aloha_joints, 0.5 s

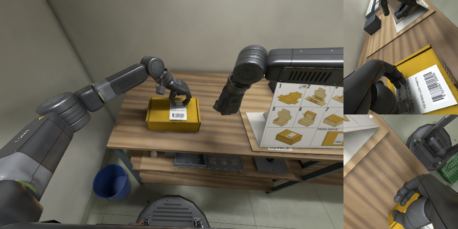R joints 111 44 -114 113 90 -70 -118, 473 -188 992, 74 8 -67, -67 -7 -74, 14, tips 15 33 124, 24 61 125, 6 62 125, -10 40 66, -21 39 60. L joints 71 18 -72 71 88 -62 -35, 532 -21 911, 1 0 -100, -17 98 -1, 29, tips 15 -25 124, 24 -69 125, 6 -69 125, -10 -40 66, -22 -39 59. Torso joints 317. Base. Head 2 50. Camera 80 1 1401, 62 2 -79, 3 -100 0
[1.239, 0.310, -1.257, 1.247, 1.534, -1.085, -0.604, 0.30, 0.015, -0.025, 0.124, 0.024, -0.069, 0.125, 0.006, -0.069, 0.125, -0.010, -0.040, 0.066, -0.022, -0.039, 0.059, 1.946, 0.769, -1.997, 1.973, 1.564, -1.217, -2.066, 0.15, 0.015, 0.033, 0.124, 0.024, 0.061, 0.125, 0.006, 0.062, 0.125, -0.010, 0.040, 0.066, -0.021, 0.039, 0.060, 0.317, 0.000, 0.000, 0.000, 0.030, 0.881]

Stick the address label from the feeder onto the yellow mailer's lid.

[1.216, 0.361, -1.272, 1.373, 1.492, -1.076, -0.516, 0.34, 0.015, -0.024, 0.125, 0.024, -0.069, 0.125, 0.005, -0.073, 0.127, -0.010, -0.040, 0.065, -0.021, -0.039, 0.059, 1.946, 0.768, -1.997, 1.973, 1.563, -1.219, -2.064, 0.15, 0.015, 0.033, 0.124, 0.024, 0.062, 0.125, 0.006, 0.062, 0.125, -0.010, 0.040, 0.066, -0.021, 0.039, 0.060, 0.317, 0.000, 0.000, 0.000, 0.030, 0.880]
